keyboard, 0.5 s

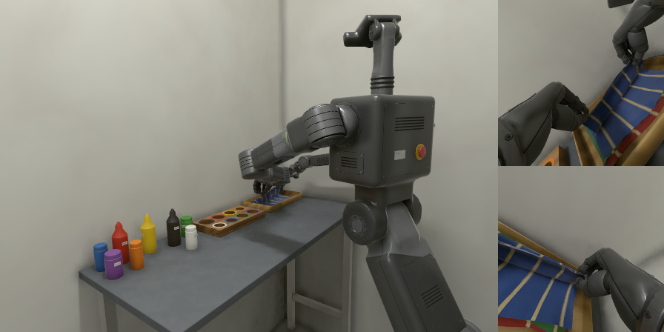R 164 383 1653, -23 95 21, -71 -31 64, 0, tips 15 45 121, 20 56 125, 3 54 124, -13 51 122, -28 54 109. L 58 367 1485, -25 86 45, 42 51 -75, 0, tips 13 -40 124, 23 -50 126, 4 -49 125, -12 -50 121, -27 -49 109. Base. Camera 448, 0 16 99, 100 3 0

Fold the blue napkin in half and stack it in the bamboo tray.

R> d14 f17 s11 k7 l7 L> d14 f17 s11 i1
